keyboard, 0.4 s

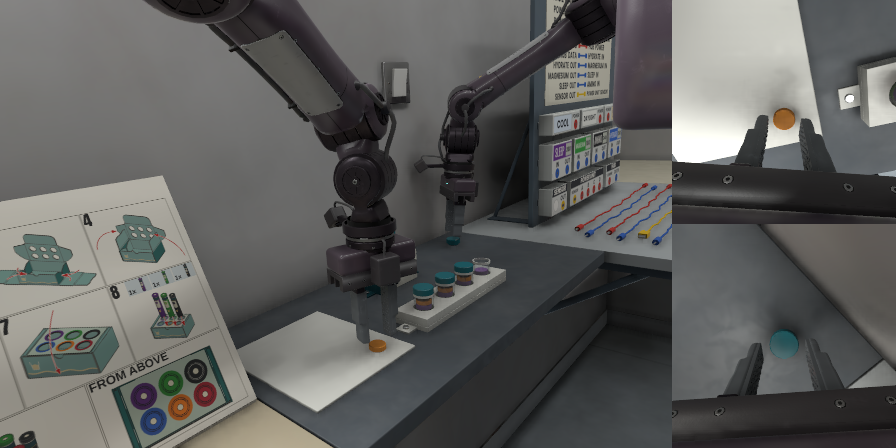R 250 286 1055, -11 99 0, -7 0 100, 42. L 30 290 585, 0 100 0, 90 0 43, 31. Base. Camera 324, -2 23 97, 100 9 0

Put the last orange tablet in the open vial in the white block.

L> f14
